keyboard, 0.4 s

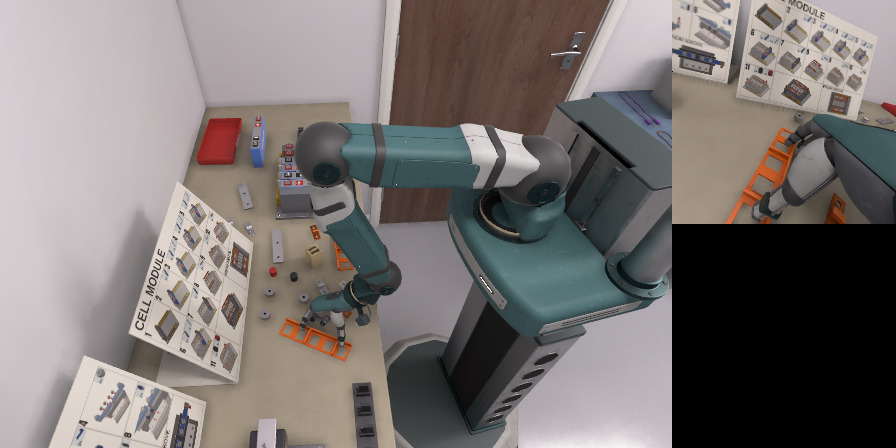R -45 916 472, -15 93 -34, -91 0 41, 62, tips 15 -5 124, 15 99 126, 6 44 74. Base. Camera 936, -1 74 67, 100 1 0

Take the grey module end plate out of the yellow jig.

> r15
